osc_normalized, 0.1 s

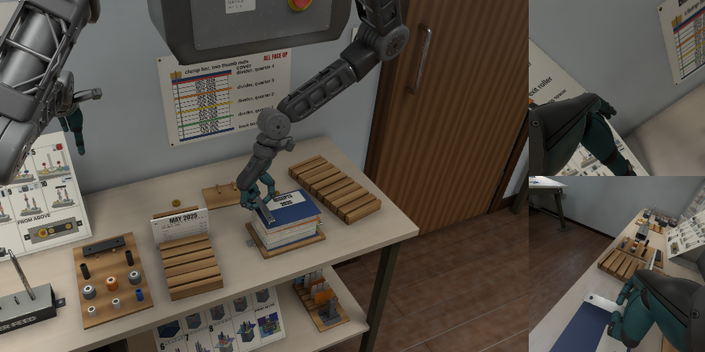R 57 -52 114, -26 -21 -94, -5 98 -20, 5, tips 18 33 106, 19 60 108, 6 45 62, -10 43 55. L 284 347 295, 0 0 -100, -100 0 0, 96, tips 15 12 123, 21 -106 124, 4 -106 125, -13 -107 122. Base. Camera -777 295 915, 73 -31 -61, -39 -92 0

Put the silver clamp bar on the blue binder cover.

[-0.004, -0.002, -0.013, 0.000, 0.000, 0.000, 1.00, 0.000, 0.000, 0.000, 0.000, 0.000, 0.000, 0.000, 0.000, 0.000, 0.000, 0.000, 0.000, 0.000, 0.000, 0.000, 0.000, 0.000, 0.000, -1.00, 0.000, 0.000, 0.000, 0.000, 0.000, 0.000, 0.000, 0.000, 0.000, 0.000, 0.000, 0.000, 0.000, 0.000, 0.000]
